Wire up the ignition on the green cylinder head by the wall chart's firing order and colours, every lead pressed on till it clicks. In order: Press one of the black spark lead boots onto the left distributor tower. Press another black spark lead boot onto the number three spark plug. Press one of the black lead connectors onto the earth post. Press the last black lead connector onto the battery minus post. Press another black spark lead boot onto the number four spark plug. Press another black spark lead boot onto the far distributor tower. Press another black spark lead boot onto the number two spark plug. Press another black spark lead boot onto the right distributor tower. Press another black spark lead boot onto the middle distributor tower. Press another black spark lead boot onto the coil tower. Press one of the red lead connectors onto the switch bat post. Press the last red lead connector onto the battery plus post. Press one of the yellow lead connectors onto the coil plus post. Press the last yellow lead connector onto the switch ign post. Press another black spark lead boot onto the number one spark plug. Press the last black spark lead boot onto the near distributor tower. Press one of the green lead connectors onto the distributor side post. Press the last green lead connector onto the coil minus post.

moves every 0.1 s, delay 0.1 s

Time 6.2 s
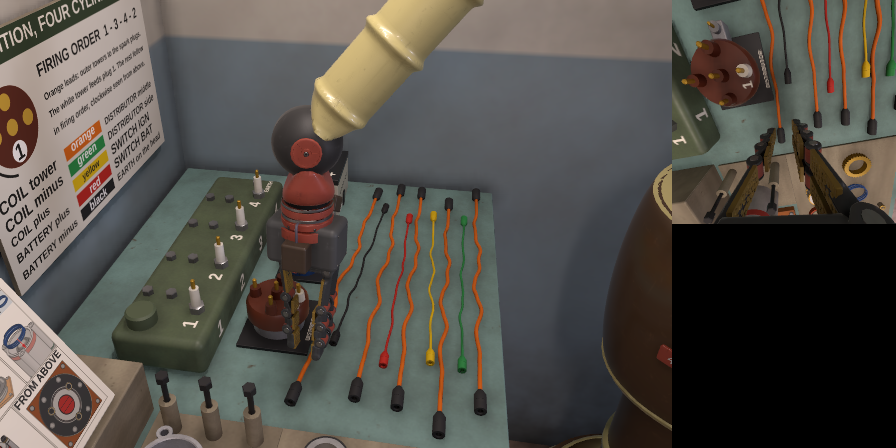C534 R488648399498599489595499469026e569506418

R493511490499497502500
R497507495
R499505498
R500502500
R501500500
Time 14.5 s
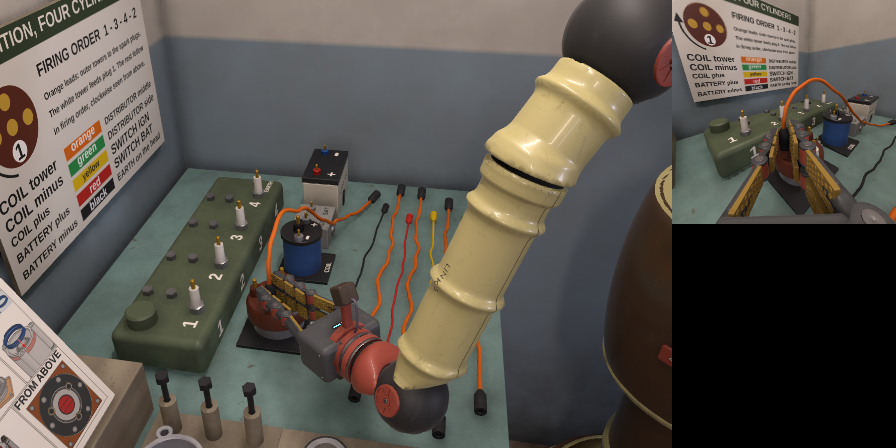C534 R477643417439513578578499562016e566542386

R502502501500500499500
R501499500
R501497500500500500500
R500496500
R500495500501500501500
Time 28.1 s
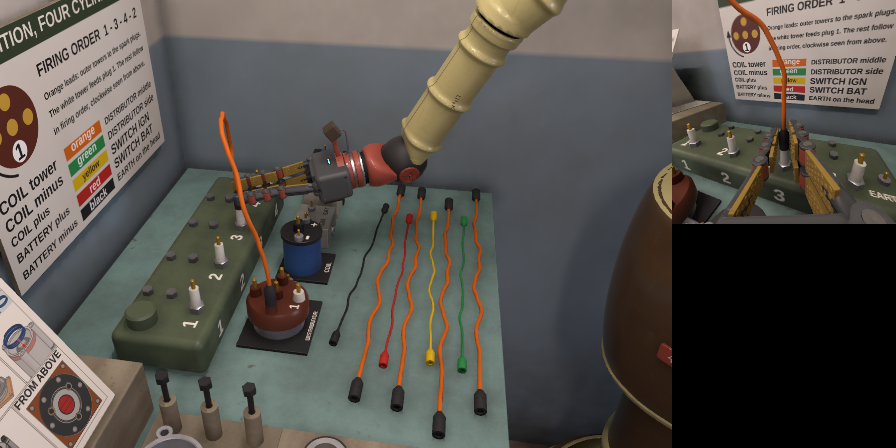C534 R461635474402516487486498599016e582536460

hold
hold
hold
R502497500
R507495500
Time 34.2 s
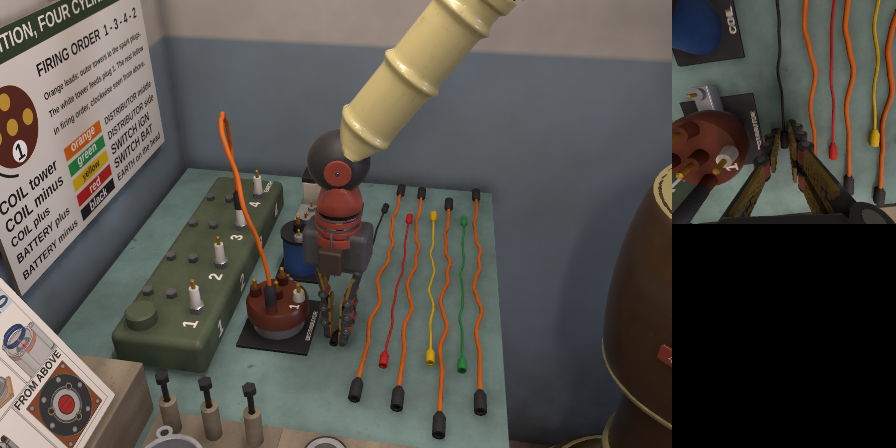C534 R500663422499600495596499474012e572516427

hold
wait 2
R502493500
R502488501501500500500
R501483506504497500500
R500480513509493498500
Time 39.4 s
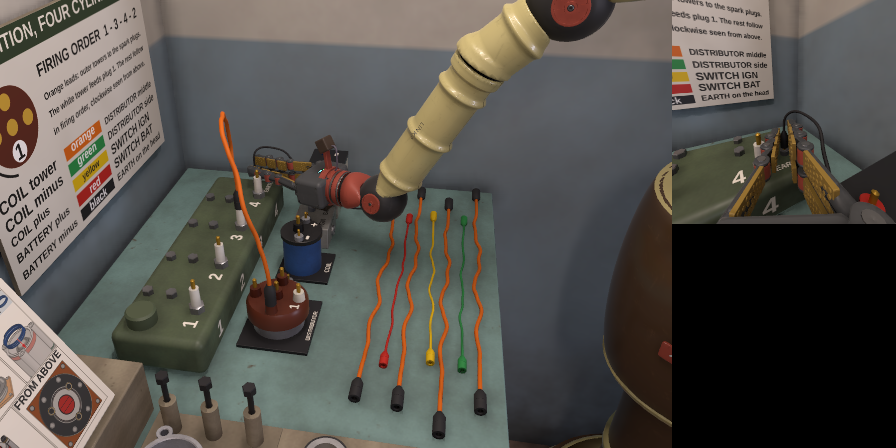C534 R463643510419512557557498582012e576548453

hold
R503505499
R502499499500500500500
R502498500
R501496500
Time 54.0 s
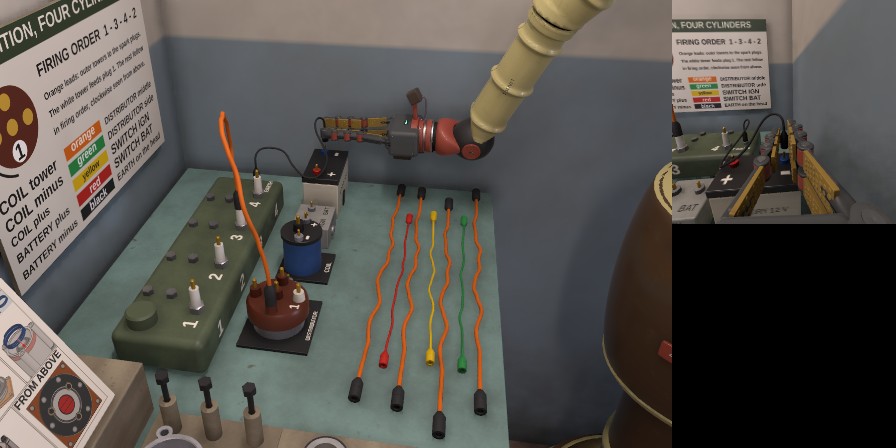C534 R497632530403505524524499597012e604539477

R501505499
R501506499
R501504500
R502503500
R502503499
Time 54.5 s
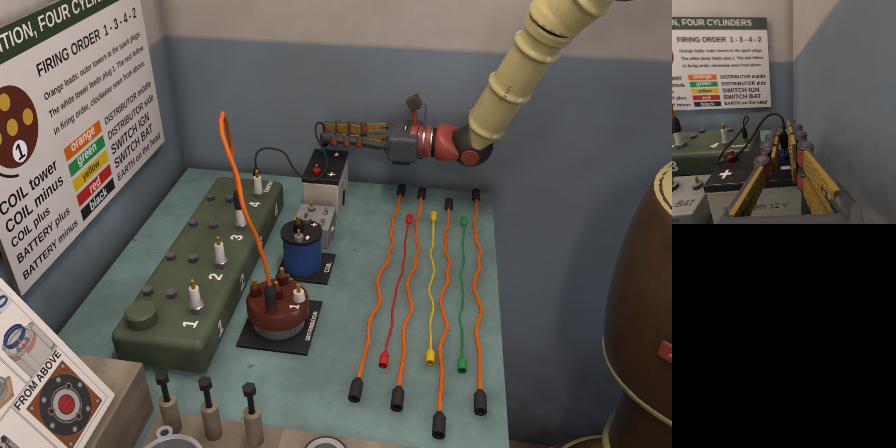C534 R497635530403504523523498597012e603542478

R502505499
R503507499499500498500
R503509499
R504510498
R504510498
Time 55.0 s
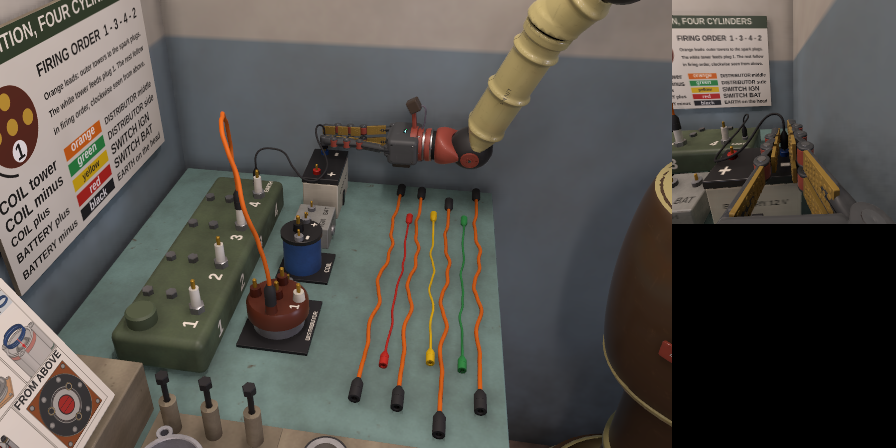C534 R497636530403504523523498597012e603543478

R503509498
R502504499
R502498499500500499500
R501496500500500500500
R501495500500500501500
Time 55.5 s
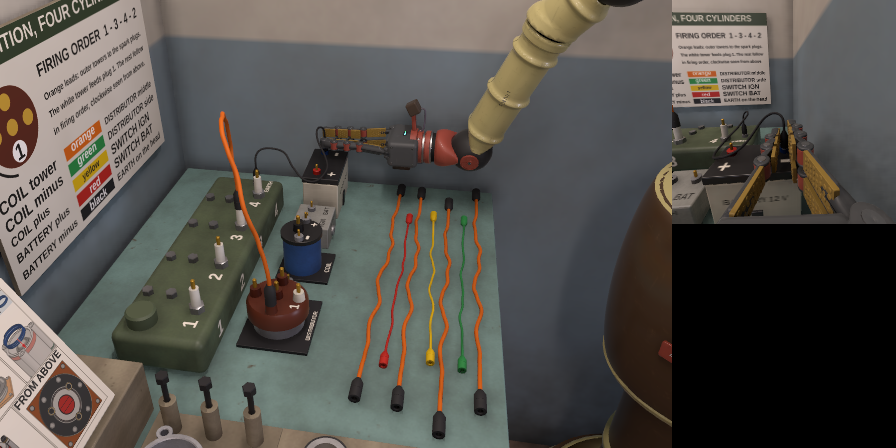C534 R497638530403504523523498597012e602544478

hold
hold
R501497500
R502499500500500501510
R502499500500500500506
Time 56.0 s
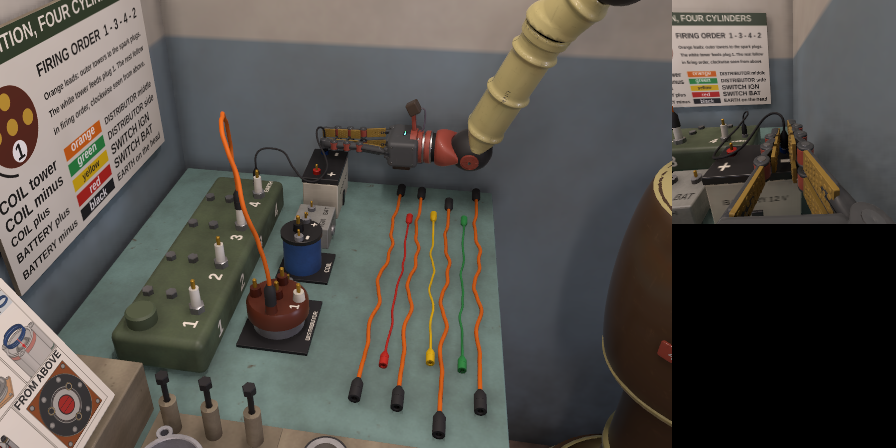C534 R497638530403504523523498597012e602544478

hold
hold
R502500499
R506498498
R512496496
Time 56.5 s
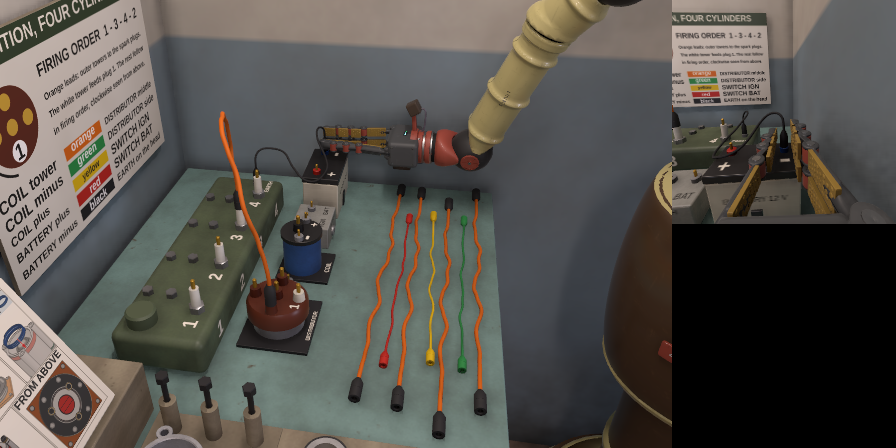C534 R497638530403504523523498597019e602544478

R517494492500499499500
R517493486499496497500
R514492475499489491500
R511493463498483486508
R510493452499477481500
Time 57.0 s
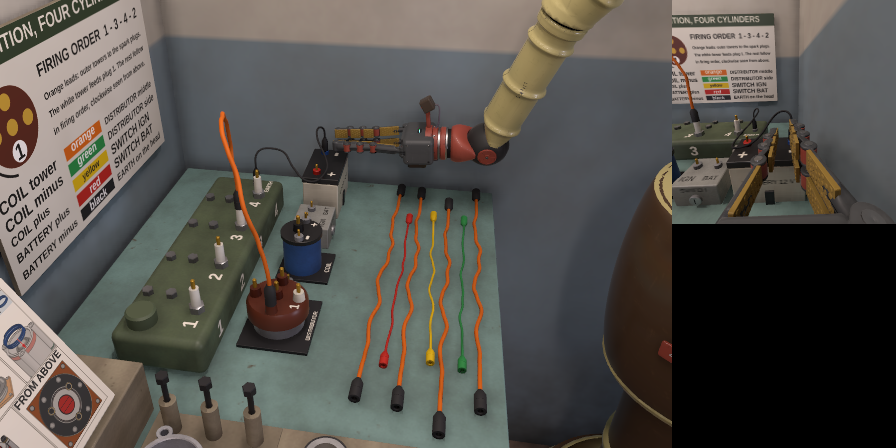C534 R504636523402511517517498599018e607536477

R511495445501472478500
R512497443503469477500
R513501444505466477500
R514504446508464479500
R515507447510462480500
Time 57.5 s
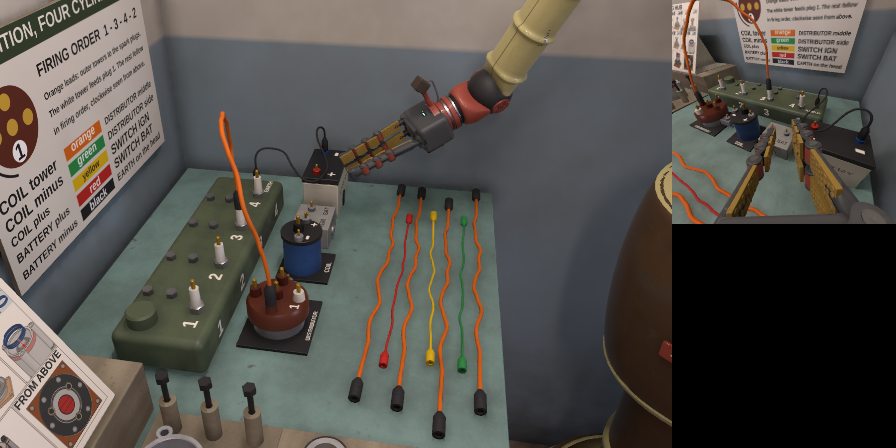C534 R509635496416546472468498595026e609516474

R517509448512461482500
R516508451514459485500
R517508453515457488500
R516508456515457491500
R514508458515456494500
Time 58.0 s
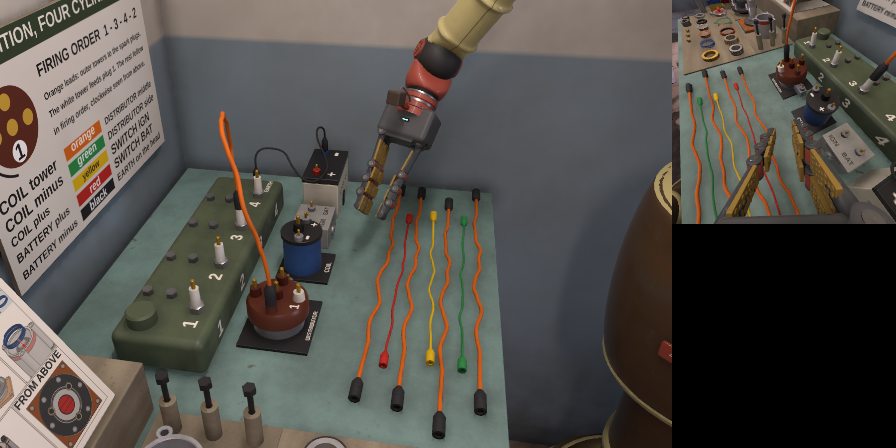C534 R517640469466575444414498550026e598508469

R513507460516456496500
R513506460516455499500
R512505462514455501500
R512505463513455503500
R511505464512455506500
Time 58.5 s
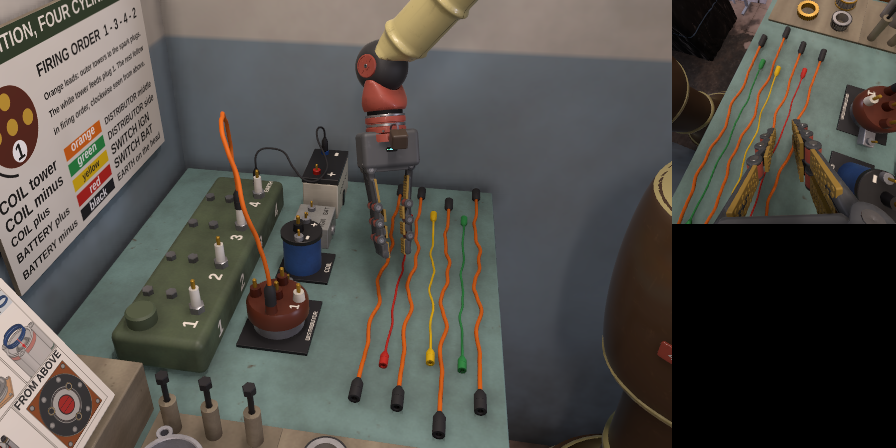C534 R523644448511591459404499472026e586507452

R510503463510455508500
R510503464508455508500
R509503464506455509500
R509503464504454510500
R508503463502454510500
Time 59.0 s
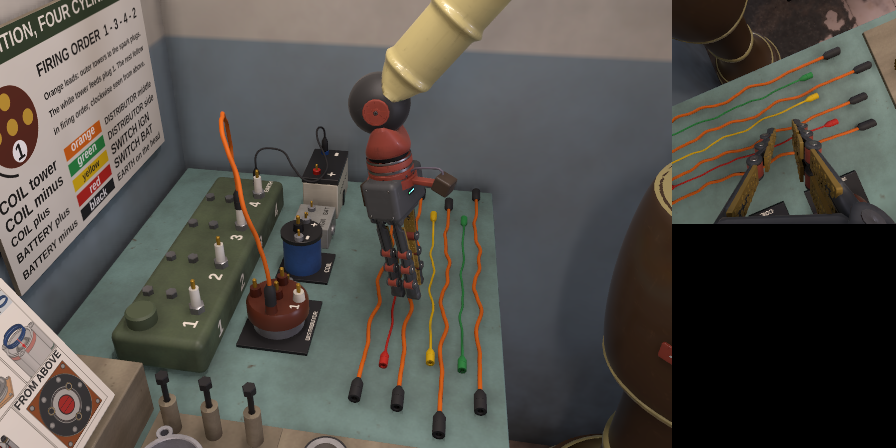C534 R528647429519598491456500410026e587503432

R507503463501454509500
R506502462499454509500
R506501461497454509500
R506501460495454508500
R506501460495455506500e510501487
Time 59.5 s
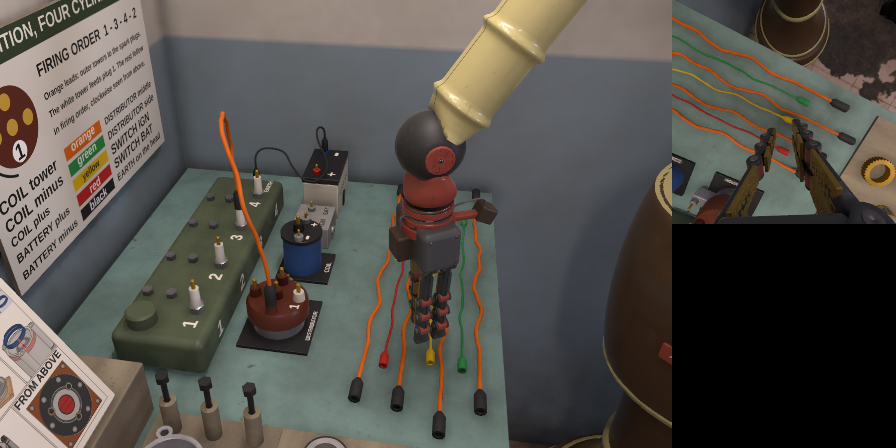C534 R531650409504600502539500408026e595500419

R505500460494456505500e507503488
R505500462494459504500
R504499467494466503500
R504501473495472502500
R503502480496480501500
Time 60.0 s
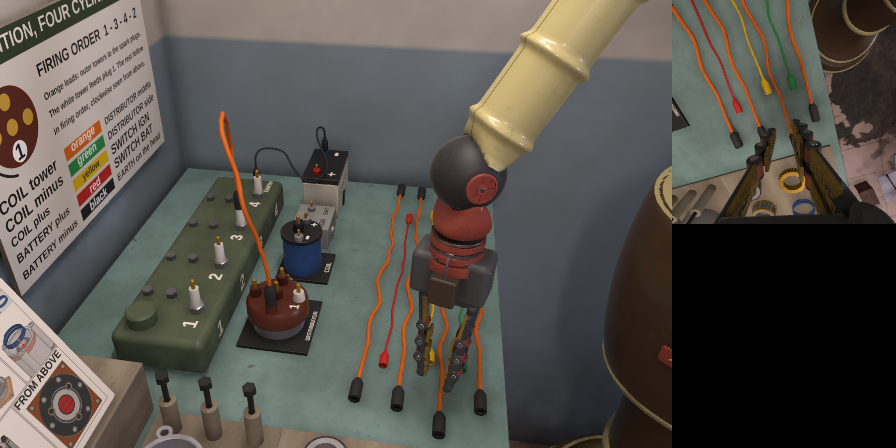C534 R533651389497600493592500461026e599500413

R502504486496486500500
R501504493
R500505498499498500500
R501503500
hold
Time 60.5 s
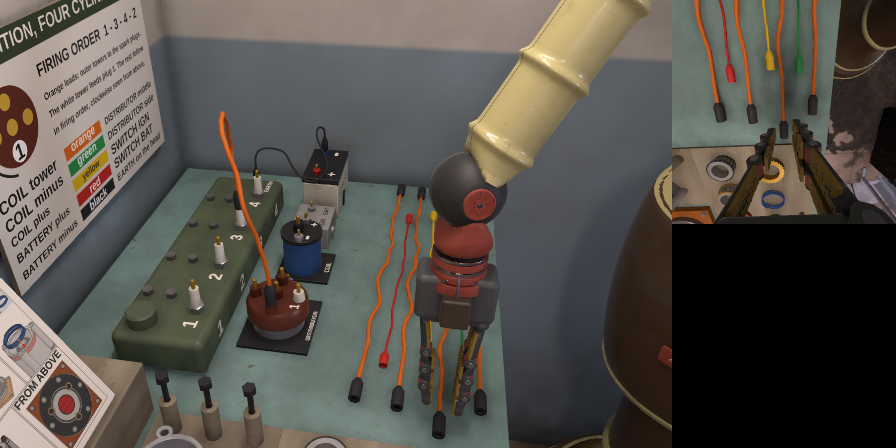C534 R533653382498599488598500483026e598503411

hold
hold
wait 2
R500499501
hold
R501499501
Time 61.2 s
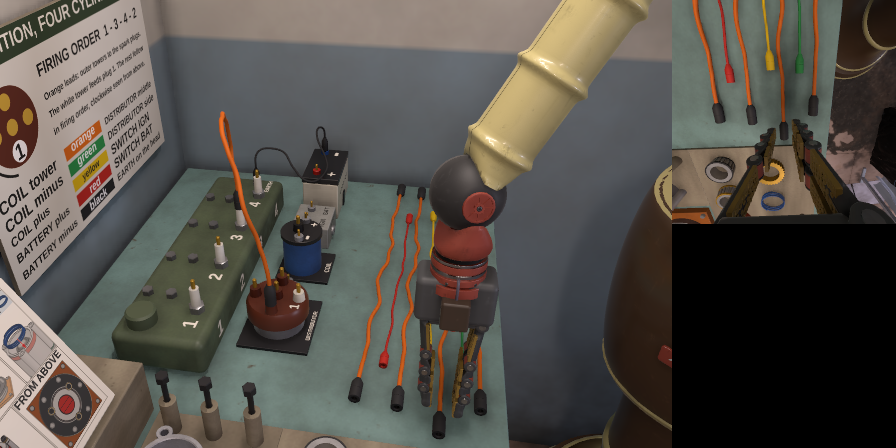C534 R533654382498599487598500483026e597503411

hold
hold
R501505500
R501512499
R501516498
R499514498
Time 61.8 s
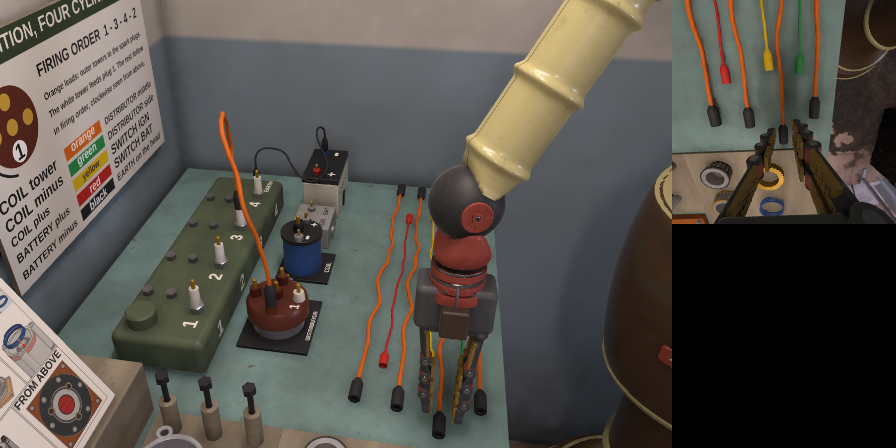C534 R533658382498599488598499483026e596505410

R501511499
R501506499
hold
hold
hold
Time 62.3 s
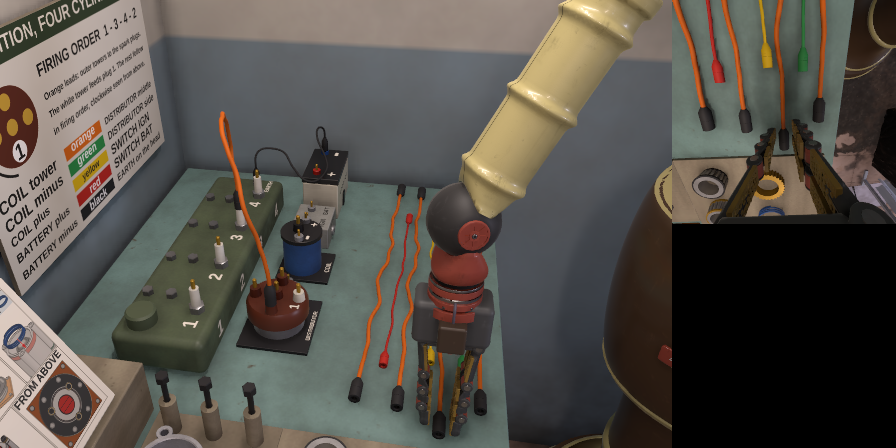C534 R533662381498599488598499483026e593508409

R501501500499500500484
hold
hold
hold
hold
R499500500
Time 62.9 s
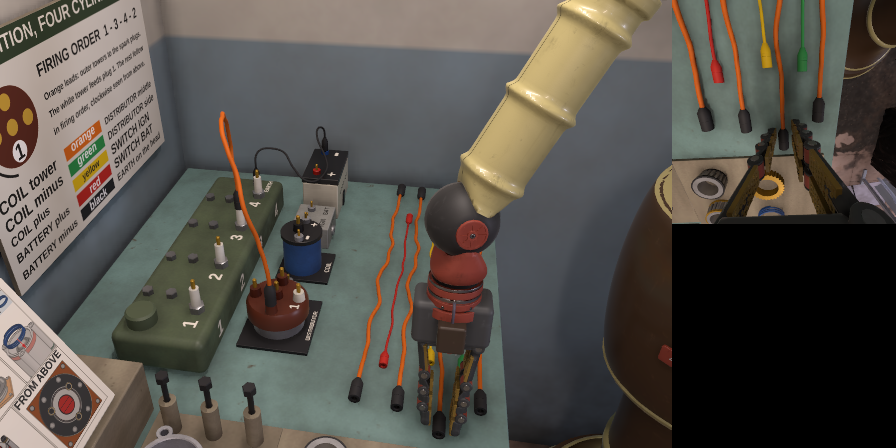C534 R534662381499599487598498483022e593509409

hold
hold
hold
hold
R500500500500500501500
hold
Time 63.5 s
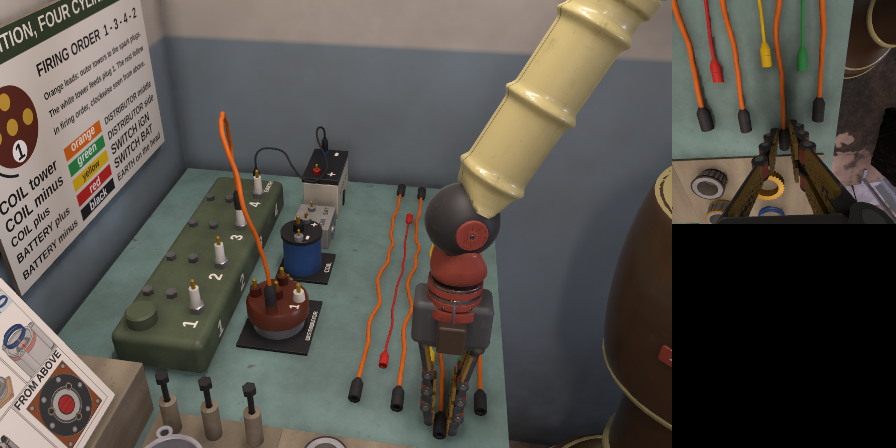C534 R533662381499599487598499482016e593509409

hold
R500495500
R499490502
R494486507503497500500
R488485514507493499500
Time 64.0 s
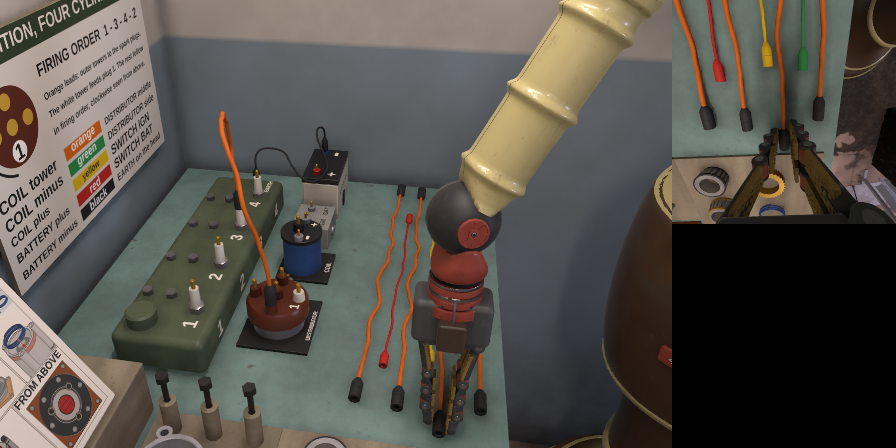C534 R533661381498599487598500482016e594508409

R479485522511489499500
R471485529515486499500
R466483533518485500500
R465481535519484502500
R465480537520483503500
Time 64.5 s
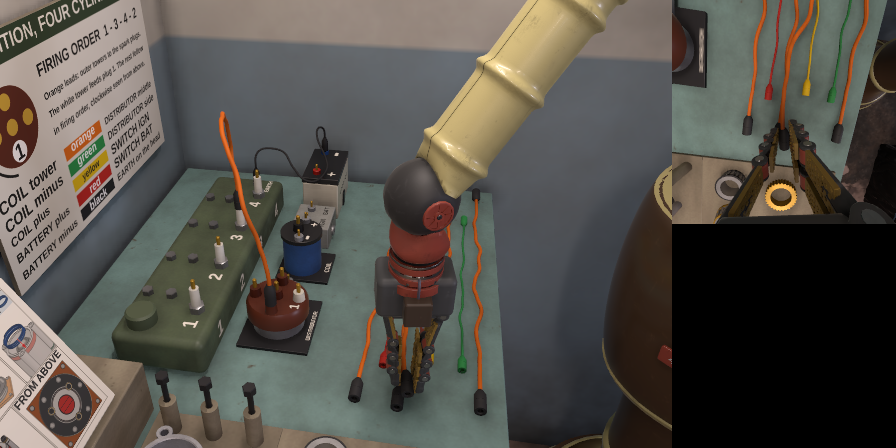C534 R519653395500599510600499506016e588507409

R466480537521483504500
R467480538521484506500
R468480539520485507500
R470480541519485508500
R471481543519486508500
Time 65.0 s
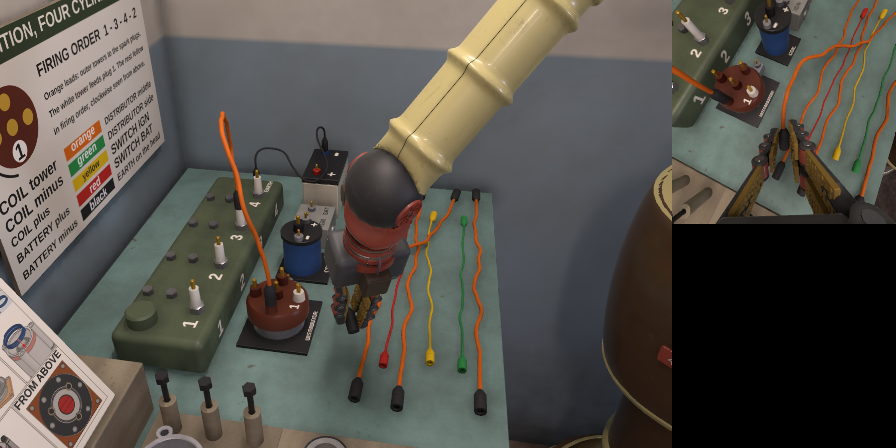C534 R503644413488591539595500532016e585509408

R473483545519487509500
R474483547518488510500
R476484548517488510500
R477485549517489511500
R478487551516490511500
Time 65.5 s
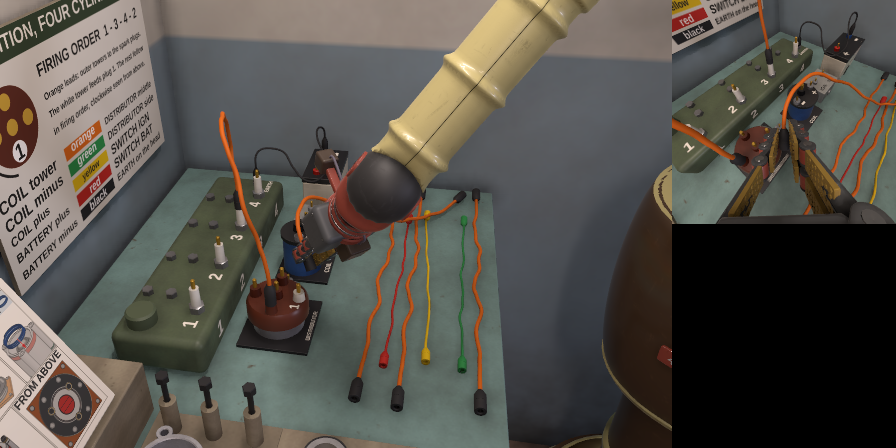C534 R487636440462570560584499554016e586513415

R479487552515490511500
R481488552515490511500
R483490553514490512500
R483490554513490513500
R484490554513491513500
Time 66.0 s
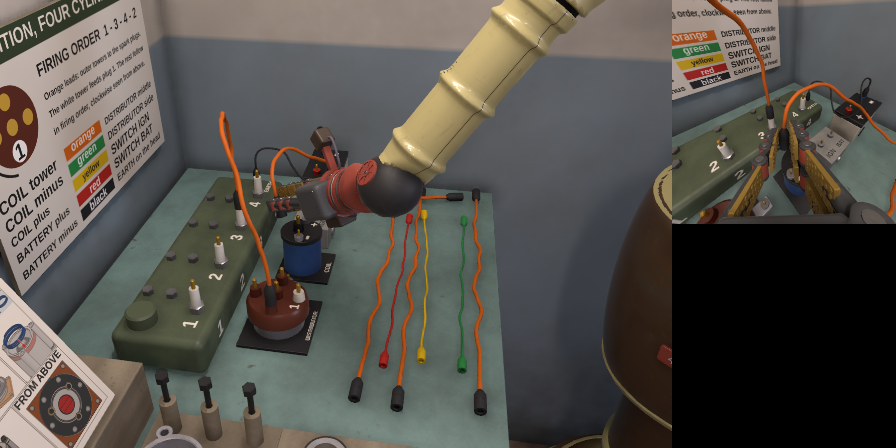C534 R477631465442547567575498566016e587520424

R486491551512491512500
R488492547511492511500
R490494540509493510500
R492496532507494509500
R494498523505496506500
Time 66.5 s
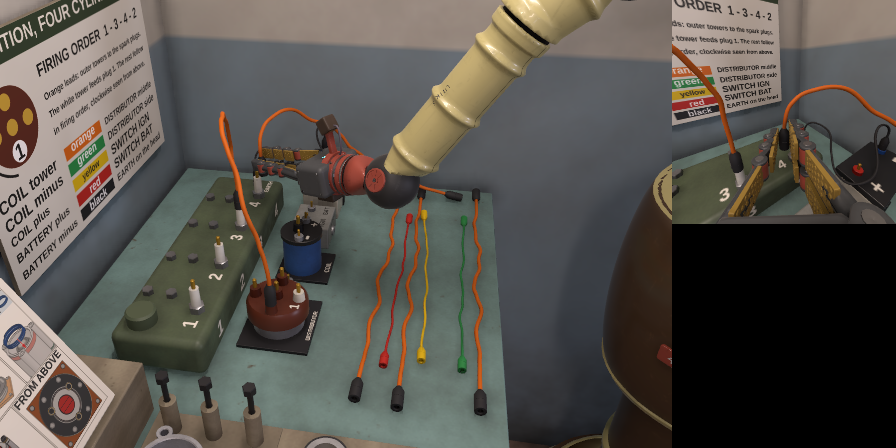C534 R468628491426521564565498576016e586533438

R496500515503497504500
R497502508
R498502504
R499500502
hold
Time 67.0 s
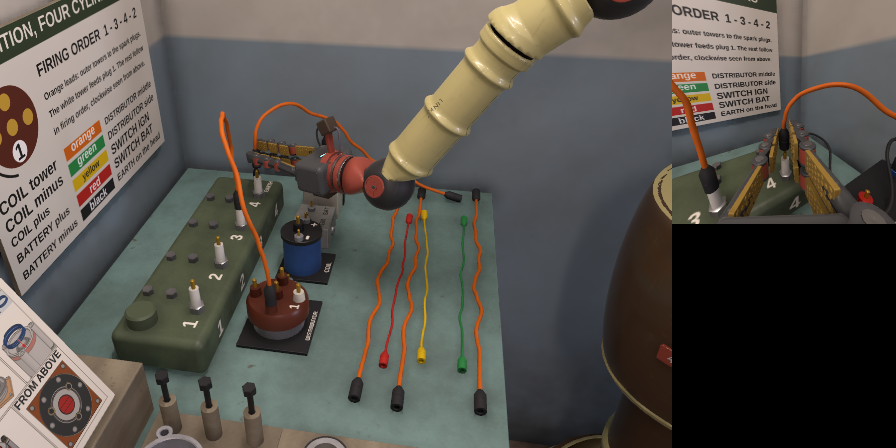C534 R465629498422513561561498579016e585539443

hold
hold
hold
hold
hold
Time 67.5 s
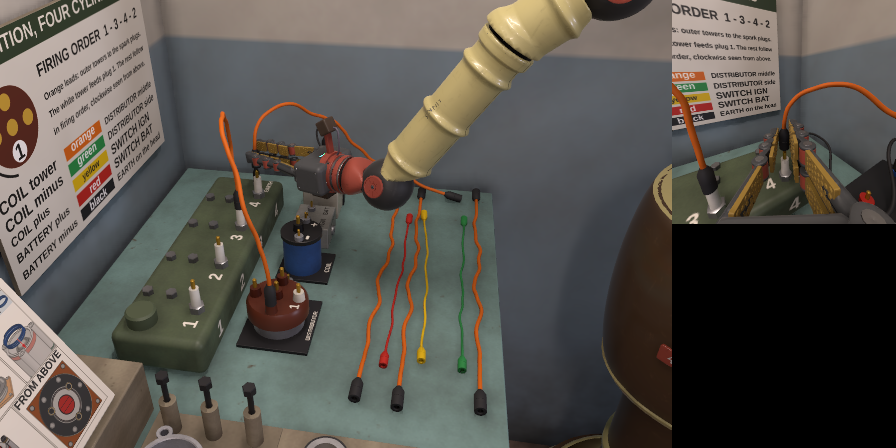C534 R465630499422513561561499579016e585539443

hold
hold
hold
hold
hold
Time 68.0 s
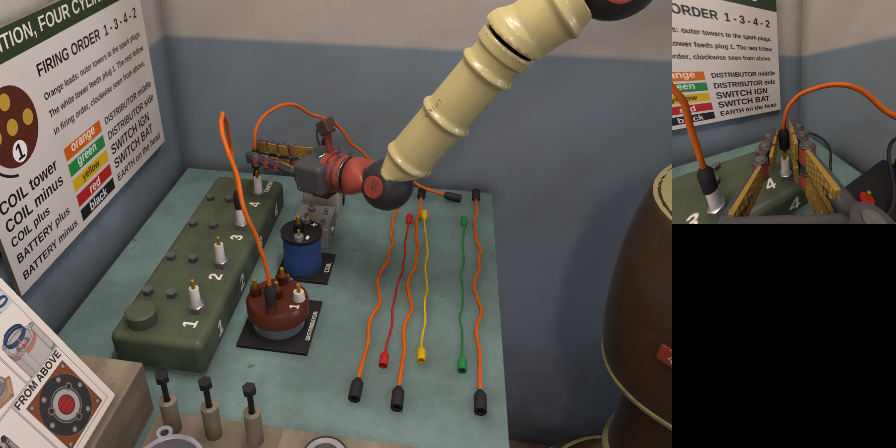C534 R465630499422513561561499579016e585539443

hold
R502500499502500500500
R502503499
R502505499502500500500
R501504500
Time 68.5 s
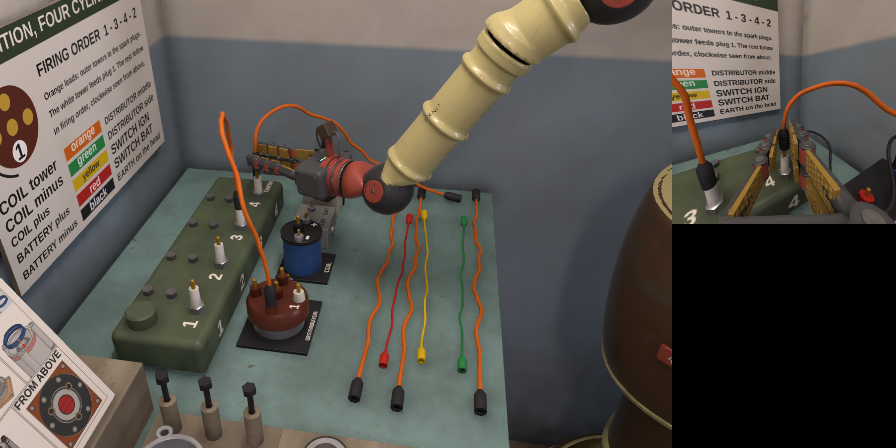C534 R465631498422512561561497579016e584540443

R501503500
R502504500
R503506499499500499500
R503508499
R504510499
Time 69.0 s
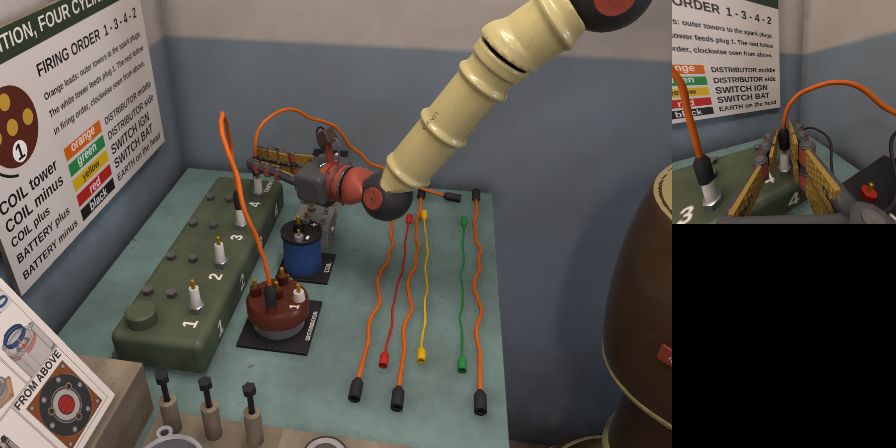C534 R465633498422512561561497579016e583543443

R504510499498500498500
R504510499
hold
R503506499500499499500
R502501499
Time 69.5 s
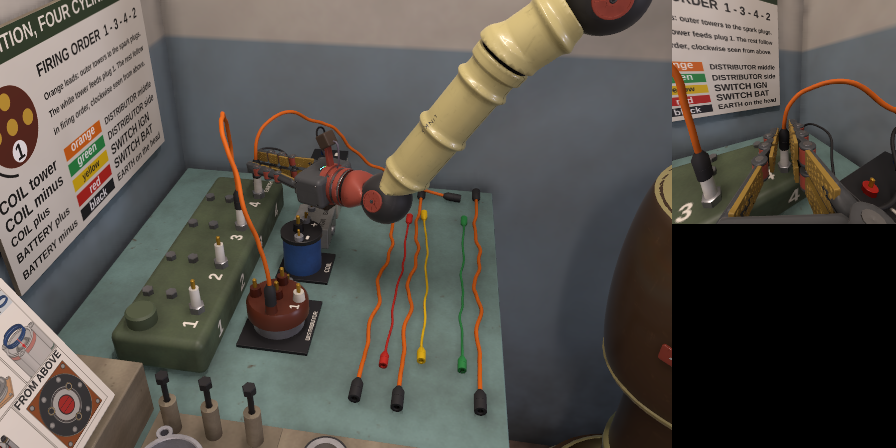C534 R465635498422512561561497579016e582544443

R502497500500500500500
R501496500
R501496500500500501500
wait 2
R502497499
R502499499500500500510
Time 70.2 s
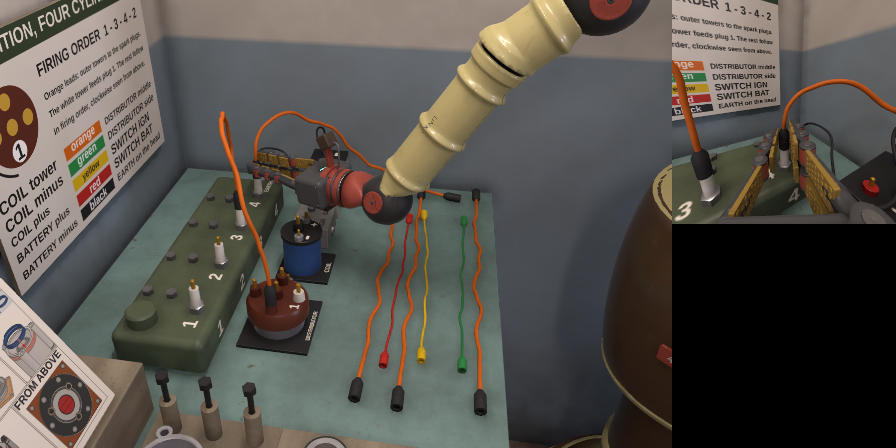C534 R465635498422512561561497579016e583544443

R502500499500500500506
Re503506499
hold
hold
hold
R502498500
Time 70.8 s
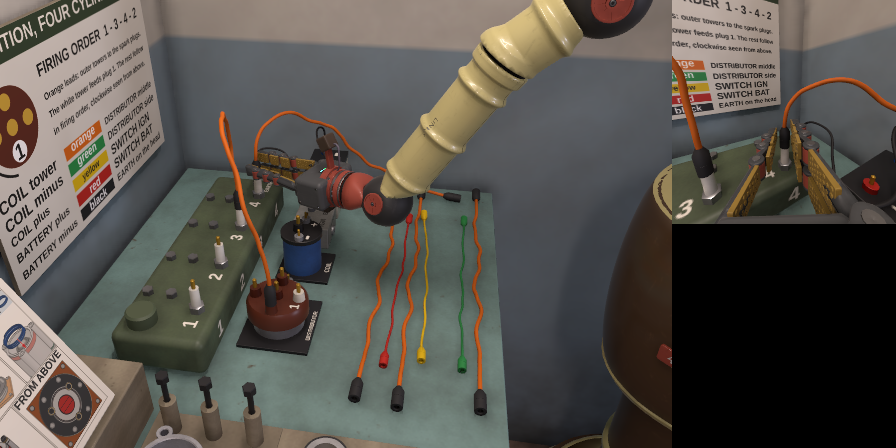C534 R465636498422512561561497579022e583544443

R506496497
R511494494
R517494492499503498500
R521496492497508497500
R528499495493517494500
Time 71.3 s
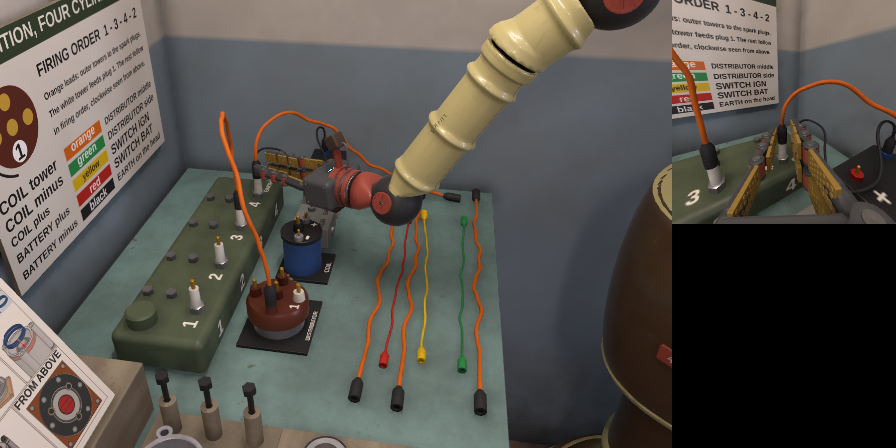C534 R470634496424514563563497577022e585541442

R535504499489525491505
R540506499485531490500
R543508500482535490500
R544508500480539491500
R543508500479541493500
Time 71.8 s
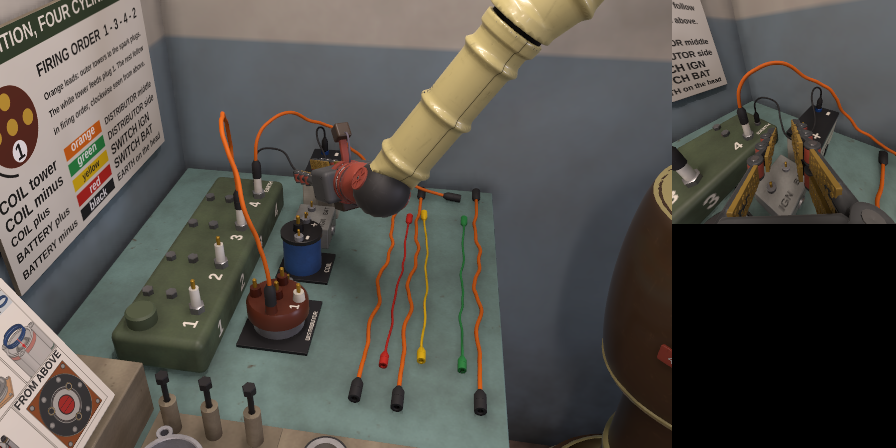C534 R490638495466541585593499538027e582530433

R541509499478542497500
R539508499478543500500
R537507500479545503500
R534506501480545506500
R530506501483546509500
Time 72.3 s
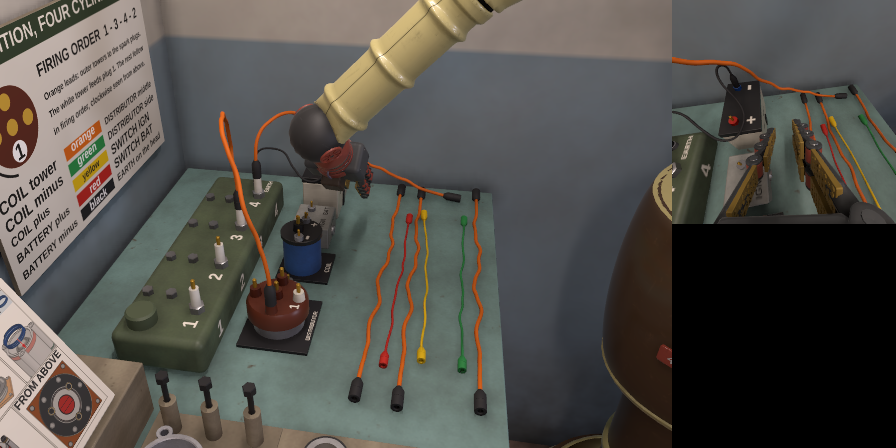C534 R510643495526571565593499463027e573526438

R528504502485546511500
R525504503488546513500
R523503504491546514500
R521503504493547514500
R519502505496547514500
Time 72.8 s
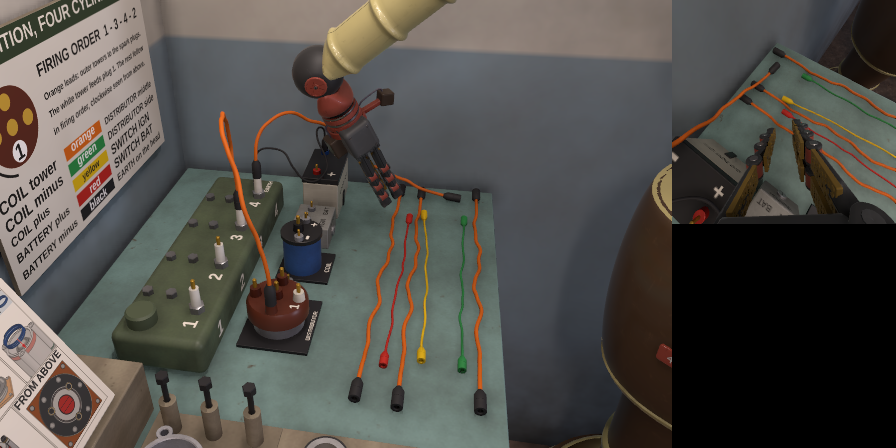C534 R523646496541590516535501406027e575524455

R516502507498548513500
R515502507500548513500
R514502507502547512500
R514501507504547510500
R514501508505548509500
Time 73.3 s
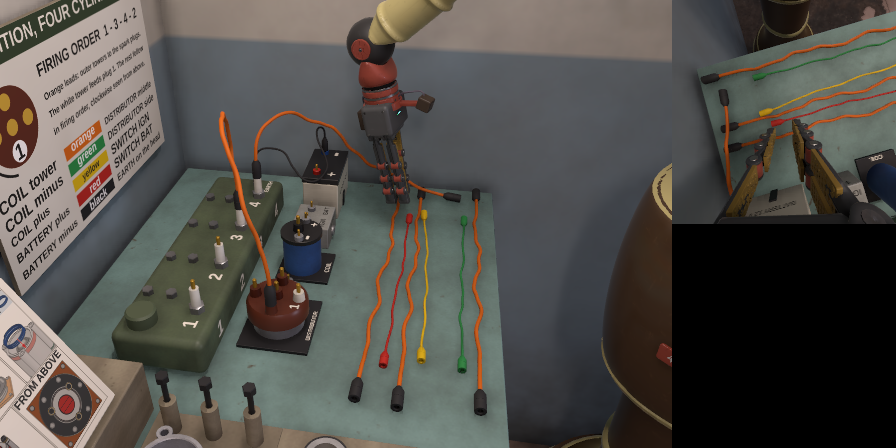C534 R531648500517598488444500417027e590515467

R513501509505548508500
R513501510505548506500
R513501511506548504500
R513500511506548503500
R513500512506548502500
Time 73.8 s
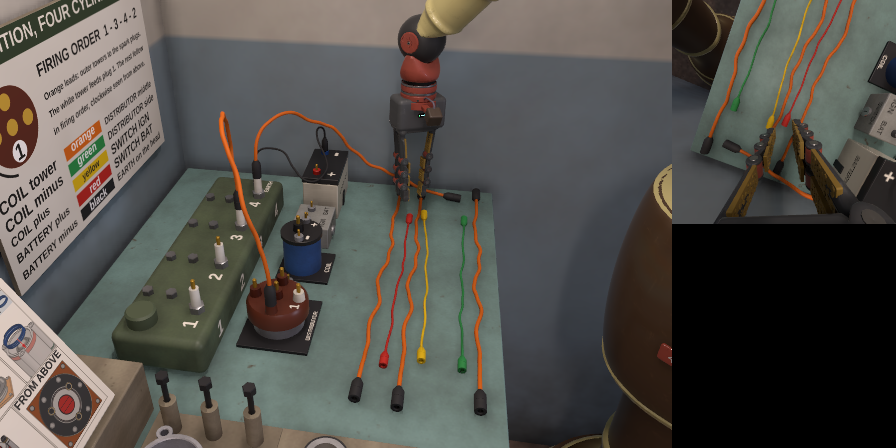C534 R537649505499600492402497483027e600509467

R514500512506548501500
R514500512505548500500
R514499513504548499500
R515500513504549498500
R516500513504549498500
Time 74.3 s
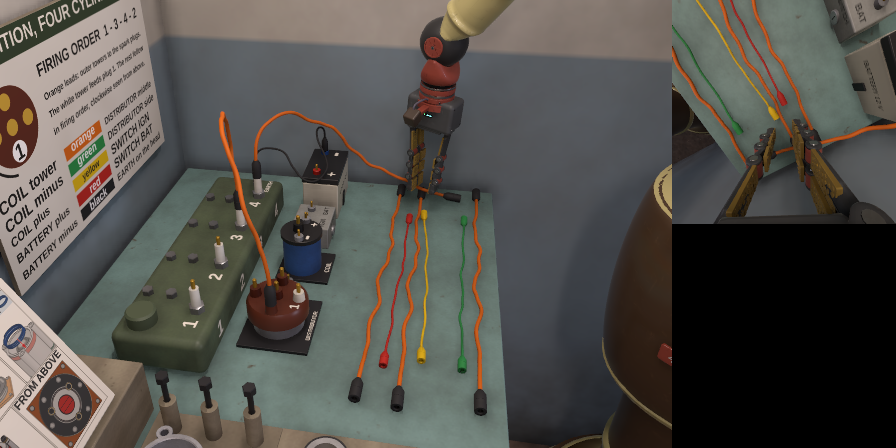C534 R544650512498600505430495572027e605506466

R517499512504549498500
R518499512503547497500
R517499511502545496500
R515500510502540497500
R513500508501533497500
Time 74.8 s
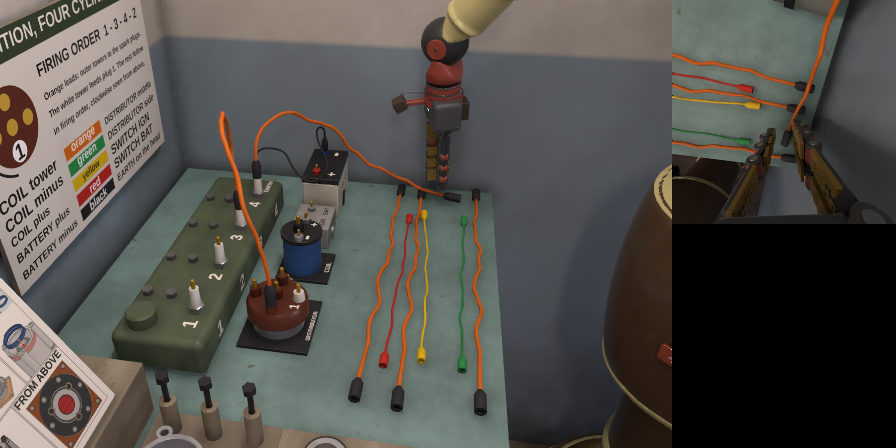C534 R552651518508599507499493600027e605507467

R511501506500525498500
R509502505500518499500
R507504502500510499500
R504505501
R502504500500501500500
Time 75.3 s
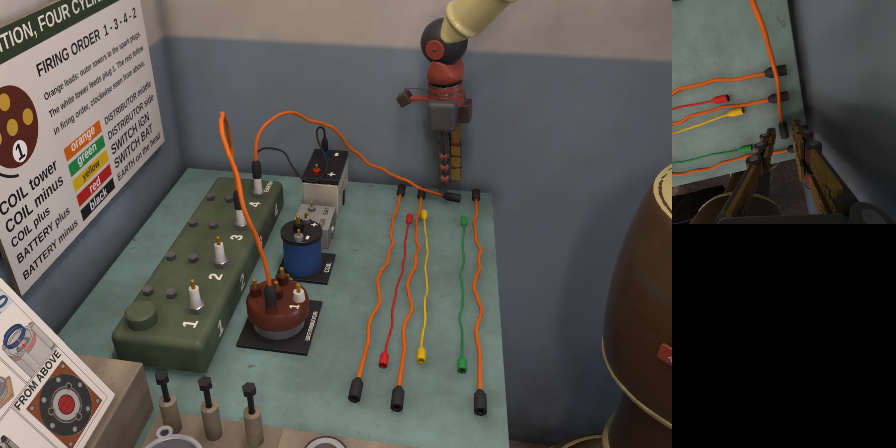C534 R556653520513599504533492594027e604509471

R502502500
hold
hold
hold
R501502499498496501500
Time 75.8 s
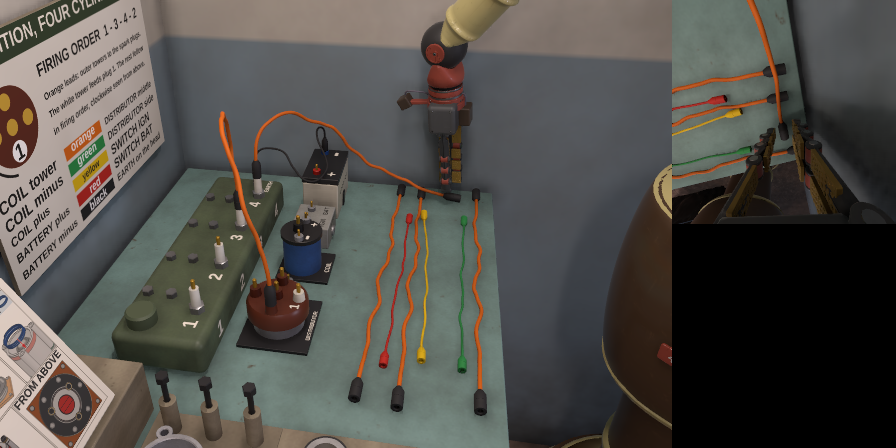C534 R557654521513599504534492594027e604510471

R501505499496491501500
R502506500495490502500
R502506501496491502500
R503510499497494501500
R502512499
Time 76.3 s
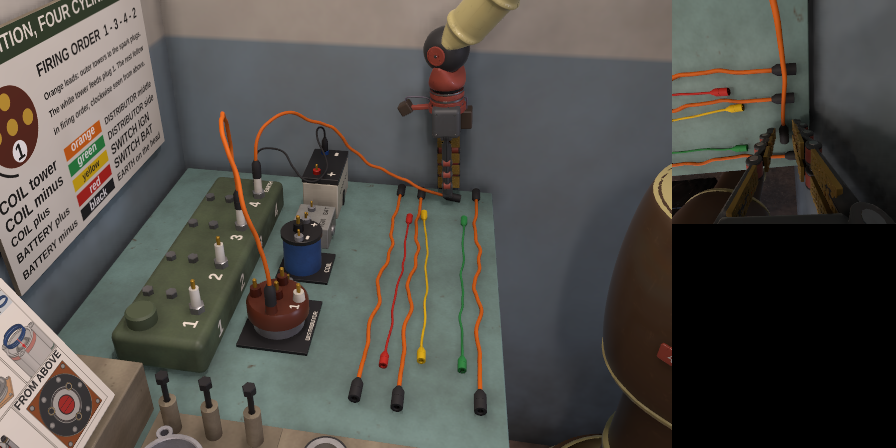C534 R557658521511599499520499598027e603512474

R502510499
R502507500
hold
hold
hold
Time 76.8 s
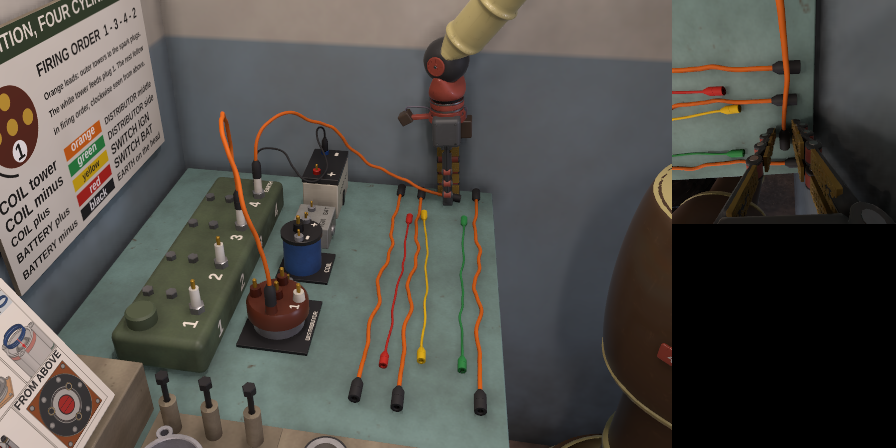C534 R557662520511599498519499598027e602515475

R501499499500500500483
hold
hold
hold
R502499500
hold
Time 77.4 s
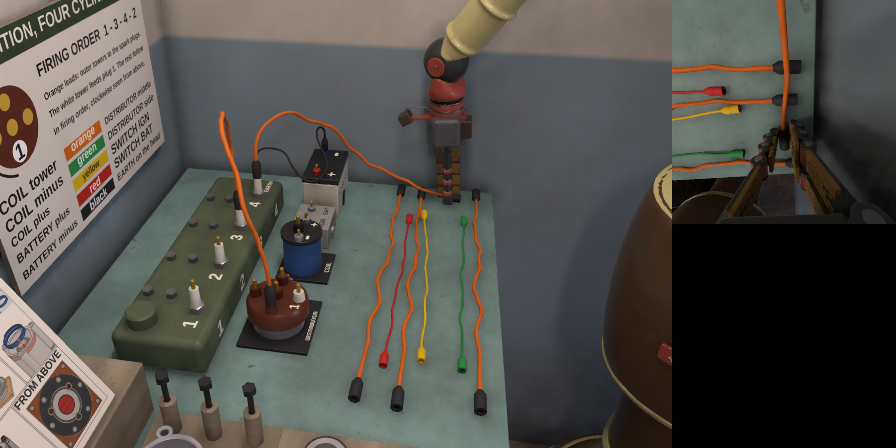C534 R557662520511599499519499598016e602515475

hold
hold
hold
hold
hold
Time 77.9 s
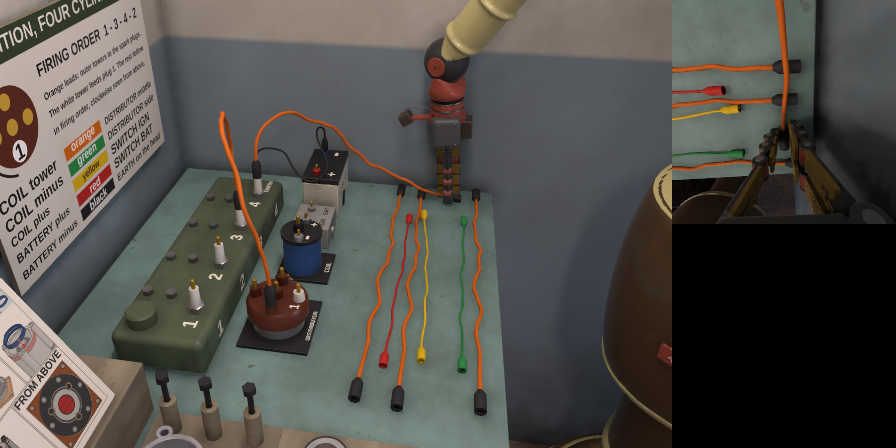C534 R557662520511599498519499598016e602515475

R501493500
R500488498500499501500
R493486492501497504500
R485488484501494508500
R474488476501489513500
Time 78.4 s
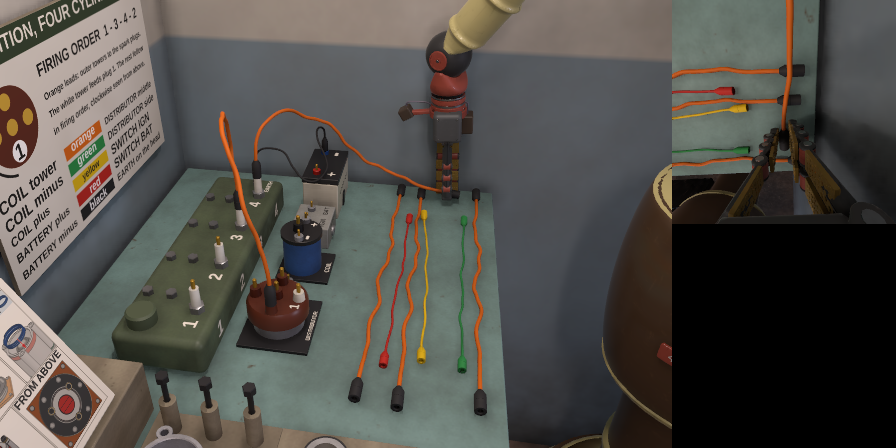C534 R555659518507600500516499599016e603512473

R467488469501486516500
R463487464500485517500
R461486461499485518500
R459484460498485517500
R460483460497485517500
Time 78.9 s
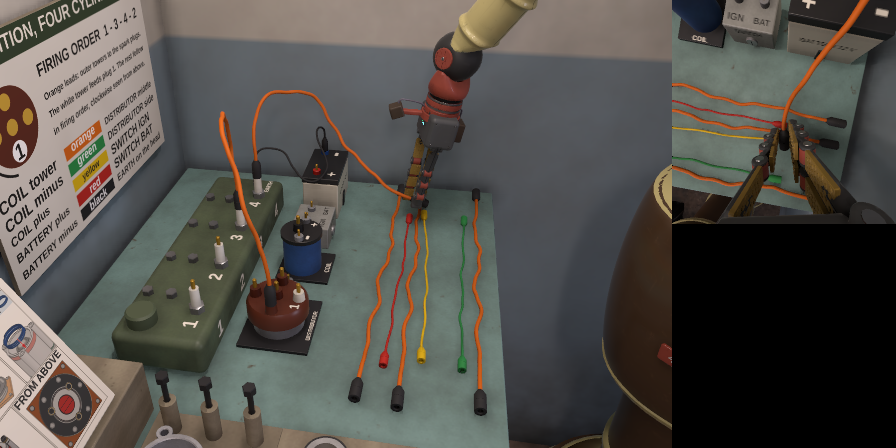C534 R536653500479598499492499600016e607506463

R460483459496486516500
R461482459495486516500
R461481458494486517500
R461481458493487518500
R462482457493488518500e499513494
